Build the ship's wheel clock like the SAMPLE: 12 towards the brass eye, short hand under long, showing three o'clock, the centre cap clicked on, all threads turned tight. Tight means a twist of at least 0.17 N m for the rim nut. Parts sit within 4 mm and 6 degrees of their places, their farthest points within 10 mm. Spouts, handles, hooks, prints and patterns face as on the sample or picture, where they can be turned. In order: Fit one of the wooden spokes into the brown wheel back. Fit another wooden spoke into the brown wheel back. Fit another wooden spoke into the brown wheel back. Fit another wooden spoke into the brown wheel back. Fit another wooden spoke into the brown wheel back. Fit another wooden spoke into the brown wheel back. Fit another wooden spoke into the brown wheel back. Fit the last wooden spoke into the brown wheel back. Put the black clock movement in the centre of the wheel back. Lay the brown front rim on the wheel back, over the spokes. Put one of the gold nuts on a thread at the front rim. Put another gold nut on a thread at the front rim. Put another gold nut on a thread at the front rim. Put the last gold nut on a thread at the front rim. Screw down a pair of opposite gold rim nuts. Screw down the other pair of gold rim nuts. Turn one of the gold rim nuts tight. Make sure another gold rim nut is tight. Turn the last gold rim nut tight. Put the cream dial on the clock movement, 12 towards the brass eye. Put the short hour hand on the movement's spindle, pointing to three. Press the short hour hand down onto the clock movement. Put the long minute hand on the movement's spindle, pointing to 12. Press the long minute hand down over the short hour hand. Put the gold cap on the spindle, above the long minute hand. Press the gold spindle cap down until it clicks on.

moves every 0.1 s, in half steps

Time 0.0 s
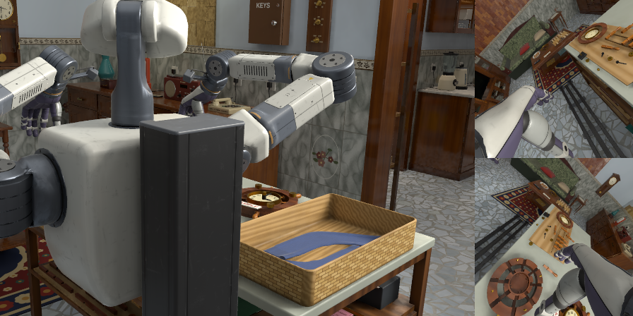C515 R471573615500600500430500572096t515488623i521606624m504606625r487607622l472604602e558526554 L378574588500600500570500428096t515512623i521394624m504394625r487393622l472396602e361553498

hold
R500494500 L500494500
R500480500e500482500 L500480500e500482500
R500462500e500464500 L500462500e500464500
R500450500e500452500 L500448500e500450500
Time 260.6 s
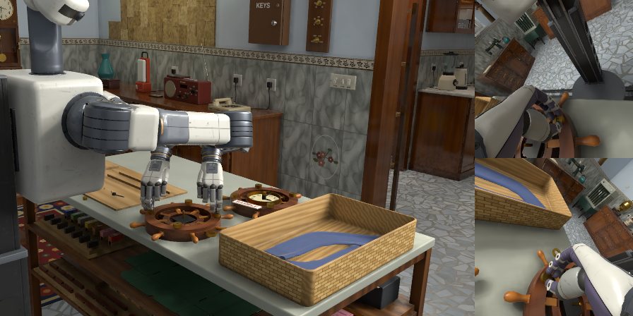C515 R488633618500600499504499400007t515535624i524558626m506558625r490540566l479539559e501563569 L439633621500600500513500599008t515464624i524442626m506443624r490460566l478461560e377558676

R504516501500580500500 L504514501500580500500m500499502e570512477
R503516503500604500500i500501500 L503514503500604500500e590504468
R503516503500608500500e524524460 L503512503500610500500i499501500m500495504e593500462
R500514503502610501500i500502500e533522447 L503512503502612501500e588498458
R503514503502610501500i500503501e537520435 L504512501500610503500i499502499m501493504e581496460
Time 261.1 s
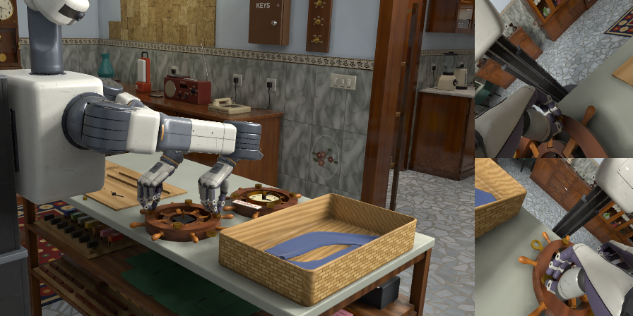C515 R489633618500600499426500433006t515535624i523556624m506557624r490540566l479539559e505568562 L439633621501600500585500553006t516464624i524441626m506447623r490460566l478461560e396558670

R503514503502610501500i500504501e542520419 L503512500500610503500t498500501m501492505e571492460
R503514503500612500500i500504502m501501501e543518409 L503512500502612501500m501491505e564490459
R504514501500610500500t500501500i501505502m501501502e539514403 L502512501502610501500m501490505e553486463
R504514501500610500500e536508398 L500514500500610503500t497500500m501489505e545484467
R504514501500612500500m500502502e532500397 L500514500500610503500i500501500m501488506e537482470
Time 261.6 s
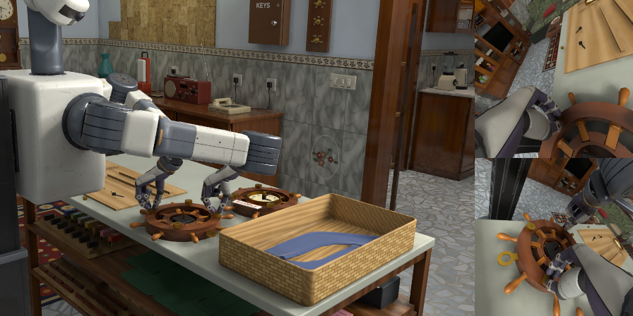C515 R489633618500600500400500509006t515535624i523556624m507557625r490540566l479539559e515570541 L440633621501600500596499473005t516464625i523443625m506446623r490460566l478461560e409553661

R506514499500606500500i501506503 L500514500500604503500m501488506
R504514498499570502500m500503502 L500514500500570503500t497501500m501487506
R503514500499530502500i501507502 L499514502500532503500m501486506
R502516501499508502500
Rm500502501 Lt499502500m501485507
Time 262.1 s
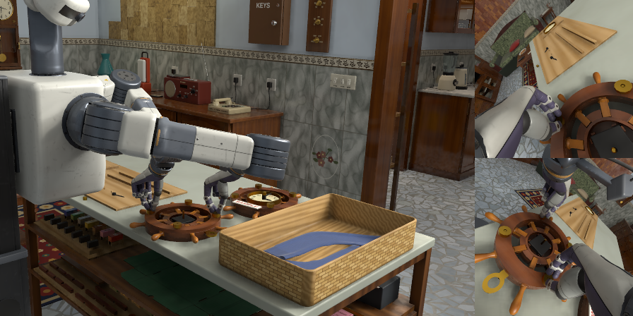C515 R489633618500600500417500555006t515536624i523556625m507557625r490540566l479539559e519569529 L440633621500600500572500431005t514463624i523443625m506445624r490460566l478461560e413550659

R503514500i502508502 Li501500500m501484507
hold
R502506501 L499506502t500502500m501483507
R502496501497498500500i502508502 L499498502500500500500m501482507
R502492501497468500500i500502500 L497498503500468500500t501501500i500499500
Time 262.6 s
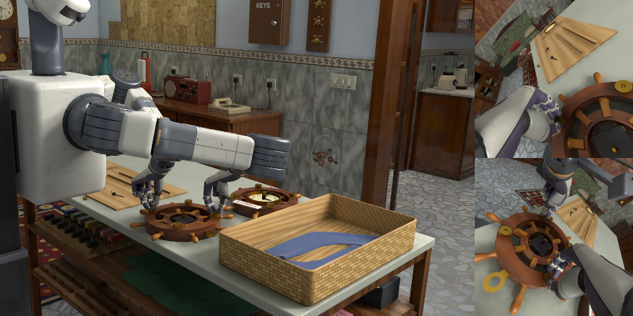C515 R489633618500600500416500555010t515536624i525563627m506558626r490540566l479539559e519569528 L440633621500600499573500431009t514465624i524443625m506441626r490460566l478461560e412550659

R500494503499430502500i499496499 L497500503502428501500t501499500m501486505e488518511
R499498504499402502500i499495499m500499499 L499502504502402501500t501499500m500502499
R499500504500394500500e469498599 L500500503500396500500m499512496e473520524
R499500502500394500500i500498499 L500502503500396500500m499512495
R497498500500394500500 L500500500500394500500e454518532
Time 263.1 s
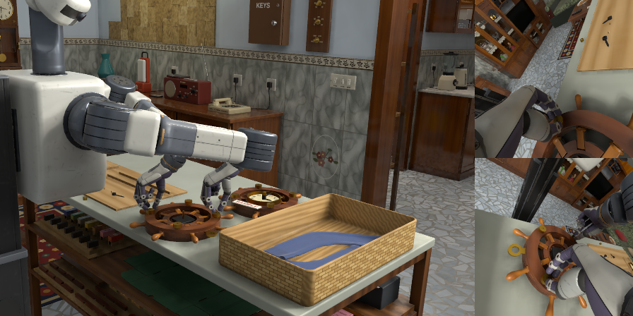C515 R489632618500600500404500473007t515536624i524558625m506558625r490540566l479539559e513569548 L439633621499600500599501511009t515464624i524442625m506439627r490460566l478461560e406555663

R497500500499394502500 L500500500500394500500m500504498
R499500502500394500500e460482578 L500500500501396498500m500505498e433510538
R500502500500394500500 L500502503500394500500m500505498
R500500500498392499500 L499500502500394500500m500501500e416500540
R498500499498394499500e474478538 L497500500500394500500
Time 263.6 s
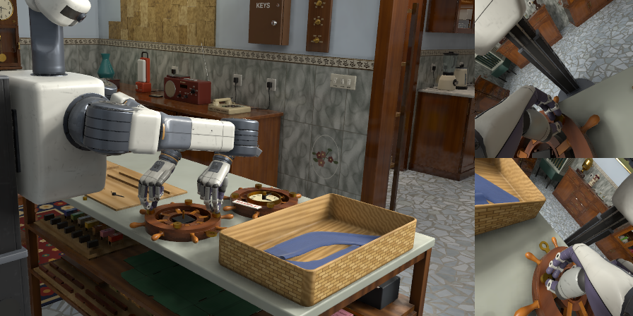C515 R489632618499600499463499407007t515536624i524558625m506558625r490540566l479539559e503566565 L439633622499600500552500585007t515464624i524442625m506443625r490460566l478461560e390558672

R498500499500396500500e482460532 L497500500501398498500i499500500
R500508500500426500500e487460523 L498508499498426499500
R500518500e492486509 L498518499498470499500
R503518500500526500500e500512497 L500520500500526500500
R504514501500572500500e506526489 L502520501503574500500i501498501m500498501
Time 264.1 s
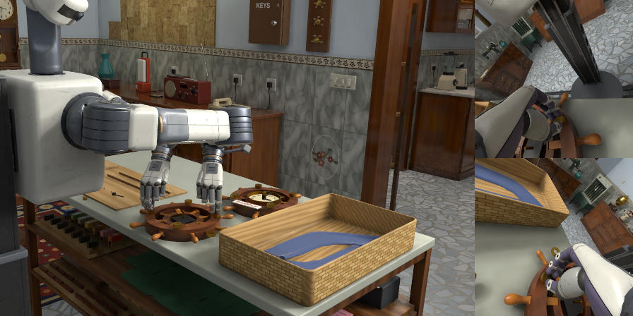C515 R488633618500600499491499400006t515536624i524556624m506557625r490540566l479539559e501561569 L439633621500600499525500597005t515464624i523445624m506445624r490460566l478461560e379557676

R505514504500600500500i500501501e514528476 L503520503502602501500
R502514504500608500500i500503502e525528463 L503520505500610500500i501496502m500496502
R503514503500612500500e534524448 L502518507500612500500
R503514503500610500500i500504502e540522435 L502518507503610500500i501495502m500496502
R503514503500610500500i501505502m500501501e543526421 L502520507503610500500i502494503m500496502
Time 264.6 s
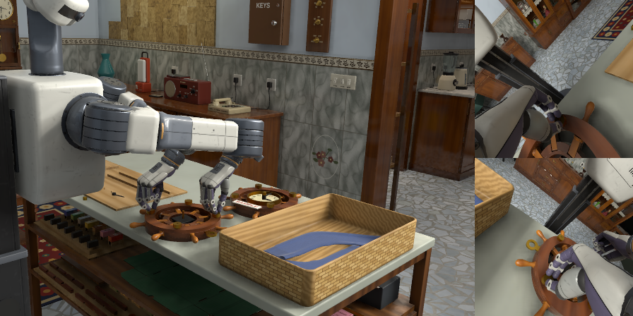C515 R489633618501600499417500445005t515536624i523554625m506557625r490540566l479539559e507566560 L439633620500600500592500540005t515464624i523445624m506444625r490460566l478461560e399557668

R503514503502610501500i501506502e544528407 L502520507502612501500m501495502
R505514504502610501500i501507502e542520400 L502520507502612501500i502494503
R506514502499610502500i501508502m500501501e538508399 L504520508500612500500i502492502
R506514502499610502500i501509502e532500400 L504520508500610500500i503492502
R504514501499608502500e527494403 L504520508500608500500i503491502m500501500
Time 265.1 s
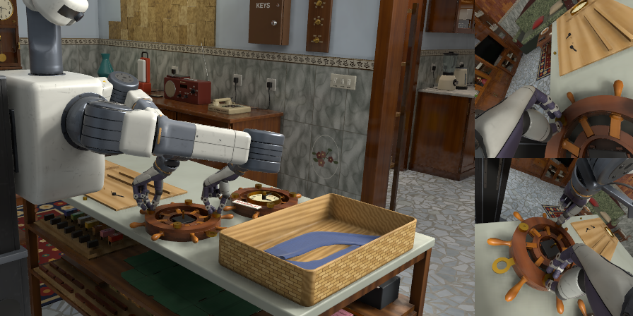C515 R489633618500600500406500533009t514535625i524562626m506557624r490540566l479539559e517568538 L439633620500600500587500451007t515464624i523446624m507439626r490460566l478461560e411552660

R506512502500576500500i500499500 L505520507500576500500i503490503
R506512502499538502500i500496499m500502502 L506518505500540500500m499503499
R506512502499512502500i500496499 Li503489504
Rt502502499 L506518505499504502500i503488504
Rm499501502
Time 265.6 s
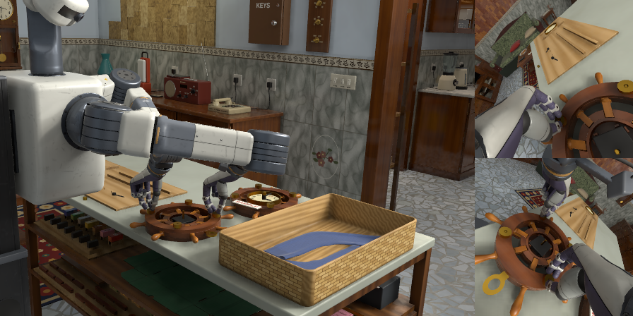C515 R488633618500600500417500555009t514534624i524558626m506558625r490540566l479539559e519567529 L439633621500600501572501431006t515464624i523445624m506441626r490460566l478461560e413550658

Li503487504
Rt502503500 Li503486504
hold
R507508503t502503500m500502502 L505516504i503485503
R507500503t502503499 L503506505m501503498
R507494503497484500500t501503499 L503500505497484500500i504484503
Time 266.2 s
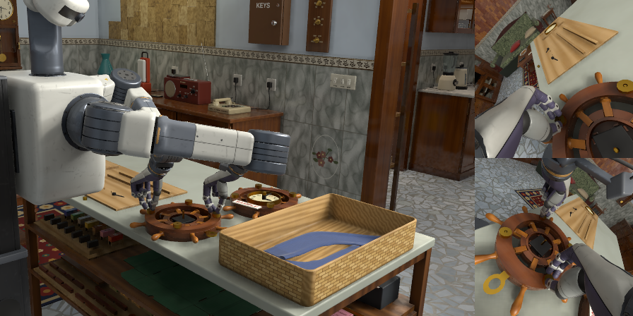C515 R489632618500600500417500555006t516537624i524558626m506559626r490540566l479539559e519566529 L439633621500600500573501431011t515464624i525436627m507441626r490460566l478461560e413549658

R506494502499444502500t499500500m501501501 L503500505498444499500i503486503
R500496503499410502500e479510581 L503498503500410500500i499506499m500504499e482520516
R497500503502396501500t499498501m500499499 L502498501500396500500i497511498
R497498503500392500500t499499500e465496600 L502500501500394500500i497510498m499505498
R500500500500392500500m500499499 L499500502500394500500i499505499m499502499e456518532
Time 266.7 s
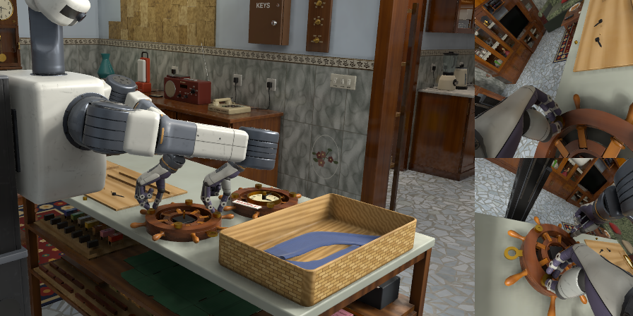C515 R489632618500600500401500490007t515536625i524558626m506559626r490540566l479539559e514568546 L440633621500600500600500493008t515464624i524440626m507444624r490460566l478461560e407554663

R499498502500392500500 L499500502500394500500m500498500
R499500502500392500500e456488583 L499500502500392500500m500498501
R497500500498392499500 L499502502500392500500m500498501
R500500500498392499500 L499502502500394500500e419508540
R498502499498394499500 L497500500498396499500
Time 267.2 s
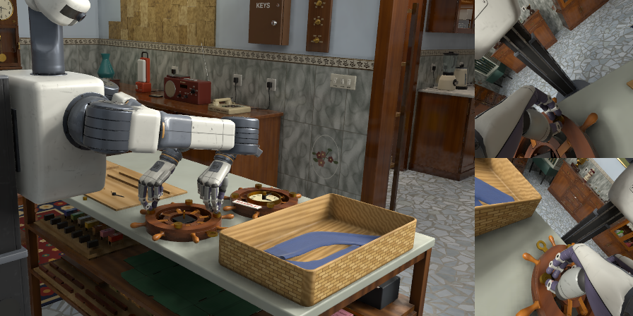C515 R489632618499600500457499410007t515536624i524558626m507558626r490540566l479539559e504565565 L439633622499600500558500582008t515464624i524442626m506442625r490460566l478461560e391558672

R498500499500394500500e479474532 L498500499500396500500e410496535
R498504499500412500500 L498506499500414500500
R500514500500450500500 L498514499500450500500
R503520500500504500500 L500520500498502499500
R504516501500556500500 L502520501501556498500e548508485
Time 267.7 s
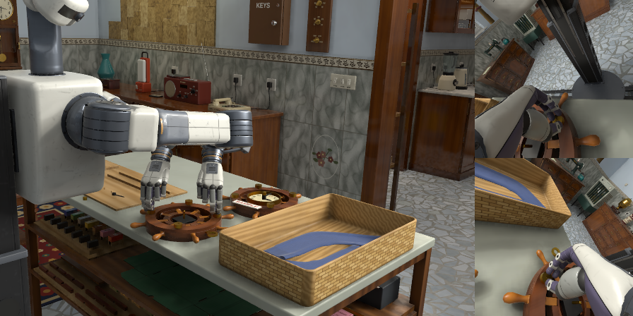C515 R489633618500600500497500400006t515536624i524557625m507558626r490540566l479539559e501562569 L439633621500600499519501598007t515464624i524442626m506444623r490460566l478461560e377558676

R503514503500592500500 L503518503502594501500e581506473
R503514503500606500500 L503516503502608501500i499501499m500496503e597502463
R502512501499610502500 L502516501500612503500m500494504e592504459
R502512501500610503500t502499501e535520444 L502516501499610502500t496503501e585500458
R502512501500610500500i500502501m500499499e541516430 L501516498499612502500t495503501m501492505e576498456
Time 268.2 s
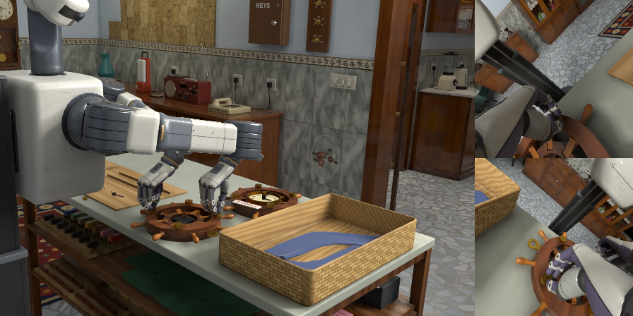C515 R489633618500600499427500432006t513536624i524556625m507558626r490540566l479539559e506567561 L439634622501600500584500555003t519463624i523442625m506448622r490460566l478461560e397557669

R504512501500610500500t504499500i500503501e544514417 L501514498500612503500t494503501m501489506e568492454
R503512500500610500500i500504501e542516403 L500514497502612501500t493503501i500501500m501487507e560490458
R504512498500612503500t505499500e540512399 L500514497500612503500t492504501m502486507e551488462
R503512497500610503500t505499501i500504502e536502395 L498516496500612503500m502485507e545486467
R503510497499610502500t504499501i500503501 L498516496500612503500t492504501m502484507e537484470
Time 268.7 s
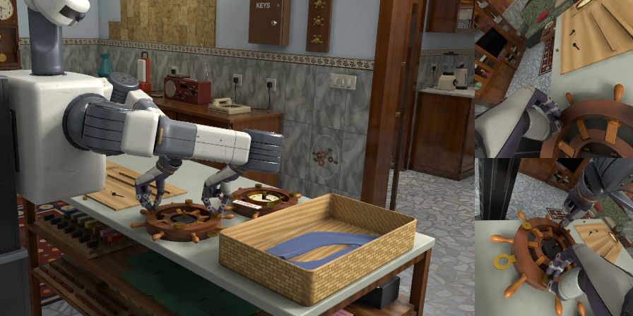C515 R489633618500600500403500526007t513536624i523558626m507559625r490540566l479539559e516568539 L440633621501600500591499458003t515463624i523443625m506447623r490460566l478461560e410552661

R501510498499590502500t503503499i500499500m499497499r500500499l500500499 L497516497502592504500m501483507
R501510498500554503500t503506498i500496498m499496498r500500497l500500497 L496516499502556504500m501482507
Rt503505499 Lm501482507
Rt504506499r500500497l501500497 Lm501482507
Rt504508498i499498499m500495498r500500497 Lt497505500i501500500m501481507
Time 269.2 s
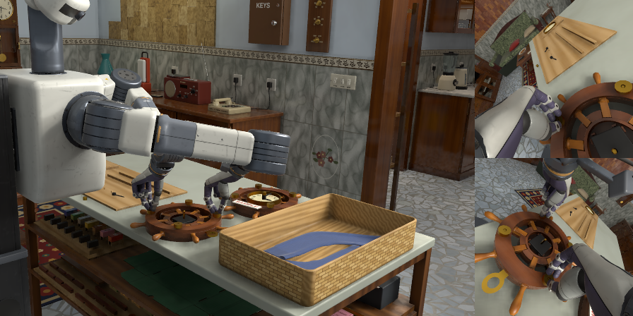C515 R489633618500600500417500555006t512536624i524556624m506559625r491540562l479539556e519566529 L440633621501600500573499431005t513463625i523443625m506446624r490460566l478461560e413549658

Rl501501498 Lt498505500m502480507
R500502500r500500497l500500498 L496508502
R501494498499498502500l500500498 L497498500500498503500t499505501m502479508
R500492500497466500500r499500497l500500498 L499496502502466501500t500503501m501480507
R502494501500426500500 L500500503500426500500t503498500i499500500m501487505e487520513
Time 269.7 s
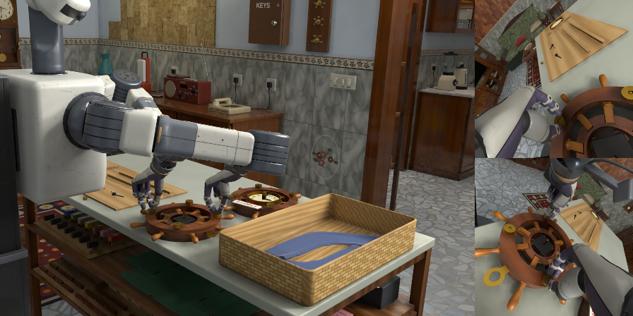C515 R490633618500600499409500542002t514540623i523555624m506557625r490540558l479540553e519567531 L440633621500600500582500443020t512468625i524443625m508426631r490460566l478461560e412550659

R499496504499400502500 L500500503500402500500t503496499m499511496
R499500502499394502500t500494502i501503501m500503501r500500508l500499507 L500500503500396500500t503496499m499516495e470520525
R496500502499394502500i501503502r500502506e463498596 L500500503500396500500m499513495
R497500500500394500500t500494502r500501506 L500500500500394500500
R499498502500392500500r500500502 L499500502500392500500
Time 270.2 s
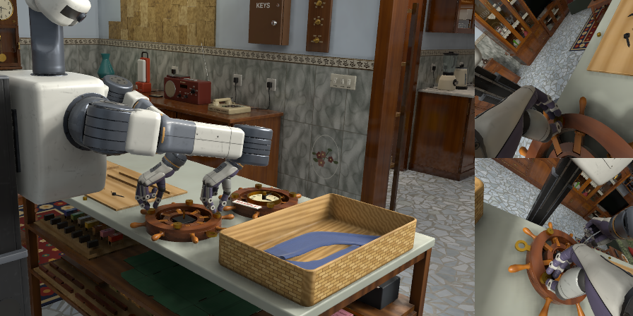C515 R489632618499600500411500454006t515536624i524558626m506558625r490541565l479539559e511568553 L440632621500600500595500530008t515464624i523443625m507441626r490460566l478461560e404555665

R498502499500394500500e458486577 L497502500500394500500m500502499e432516540
R500502500500392500500r500500501 L499502502500394500500
R500500500498394499500 L499500502500396500500e417502539
R498500499498392499500 L499500502500394500500
R498500499500398500500e483474527 L497500500500398500500e412496532
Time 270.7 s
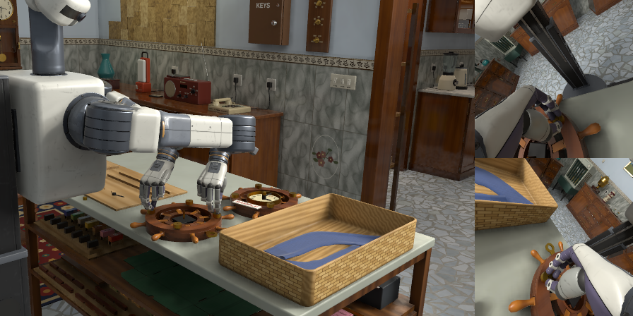C515 R489632618499600499484499401007t515536624i524558626m506558625r490541566l479539559e502565567 L440633622499600500533500594007t515464624i523443625m507442625r490460566l478461560e385557674

R500510500500432500500 L498510499498432499500
R500520500500474500500 L498520499501476498500
R502520501500530500500 L503520500501532498500
R503518503500576500500 L503520503500576500500i501497501m500499501e570510477
R503518505500602500500 L505520504500602500500e592508466
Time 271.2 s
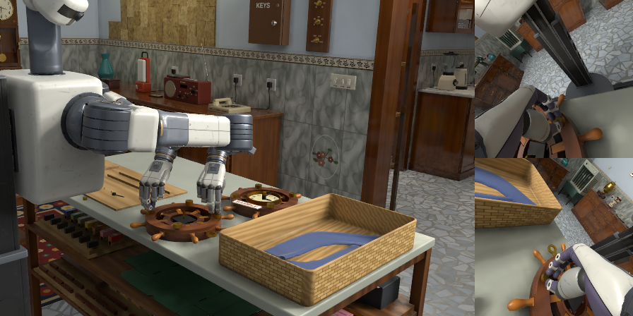C515 R489633617501600499474499404005t515536624i523555624m506558625r490541566l479539559e501564568 L439633621500600499542501591005t515464624i523445624m506444624r490460566l478461560e383558675

R502518504502608501500i500504501 L503518505502610501500i501495502m500497502e594504460
R500518503502612501500 L501518506503612500500i501495502e588500458
R499516504502612501500i501506502m500498501e540522435 L499520507502612501500e579498456
R499516507500612500500i501507502e542518423 L501520508502612501500t500500501i502494503m500496502e570494458
R502516507500612500500i501508502e542516413 L501518511502612501500e563492461
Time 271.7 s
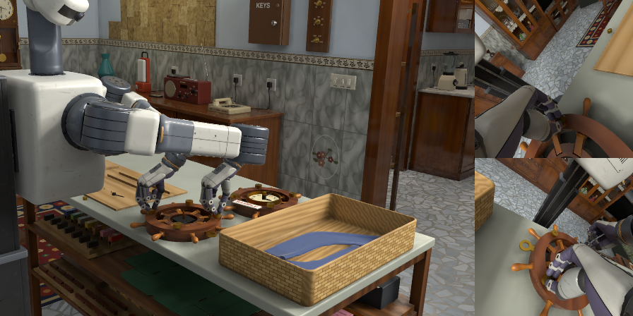C515 R489633617501600499407500462005t515536624i523554624m506558626r490541566l479539559e509568555 L439633620500600500598500521005t515464625i523445624m506444625r490460566l478461560e403556666

R503516505500612500500i501508503e541514405 L502520510500612500500i503493503m500495502e552488465
R505516504502612501500i502509503e537512396 L502520510500612500500i503492503m500496502e545486467
R505516504502610501500i502510503e532504397 L504520508500610500500t499500499i503491503m500496502e535482472
R505516504500606503500t502500500e524498406 L504520508500606500500i503490503m500499501e526482474
R503516505500574503500i502512504e515494437 L505520507500576500500i503489503m500502499
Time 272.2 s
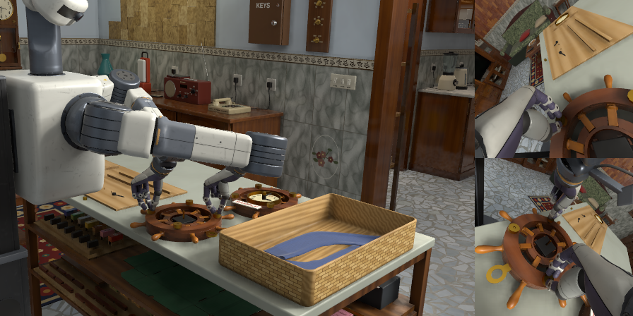C515 R489633617500600500413501549006t515536624i523554624m506559626r490541566l479539559e518568532 L439633620500600500577500436007t515464624i523446625m506440627r490460566l478461560e412550659

R503516505500534503500i502513504 Li503488503
R503516505499510502500i502513504m500498499
R502514504i501504501 L505520507499504502500i503488503
Ri499494498 Li503487503
Rt500501500i499492498 Li503486504m500501500
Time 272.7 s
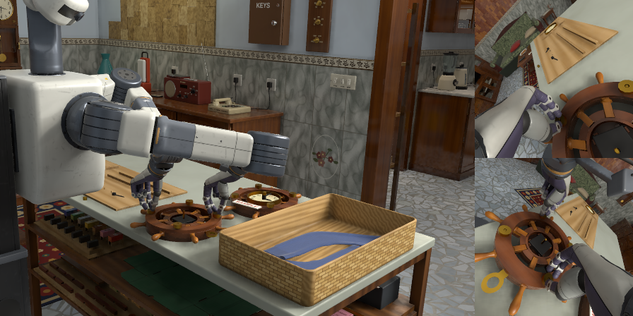C515 R489633618501600500417501556010t515535624i524562626m506558625r490541566l479539559e519567529 L439633621500600501572501431007t515464624i523445624m506441626r490460566l478461560e413549658

Li503486504m500501499
Li503486504m500502499
R502508501t500502500 L503512505i503486504
R503498500 L505502504
R503494500499476502500m501499499 L503500505497476500500i503486503m500503498
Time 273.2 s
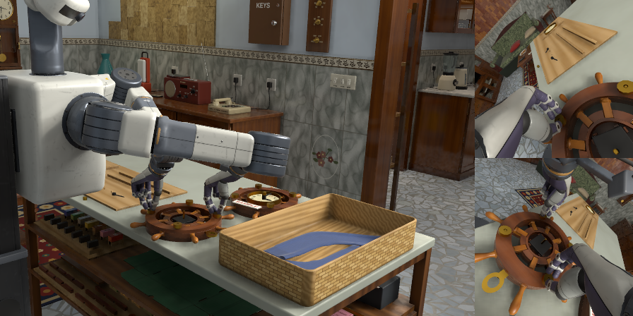C515 R489633618500600499416501555008t515536624i524558626m506558626r490541566l479539559e519567529 L440633621500600500573500431013t515464624i526433628m506440626r490460566l478461560e413549658

R502494501499436502500 L502498504500436500500i500499500
R499496502500406503500e479508583 L502498501500406500500i498509498m501504499e479522519
R497500503500394503500t500499500m499500500 L502500501500396500500i498510498
R500500503500394500500 L500500503500394500500t501500500i499507498m500500501
R499500502500392500500e459494598 L499500502500392500500i499503499e453518536
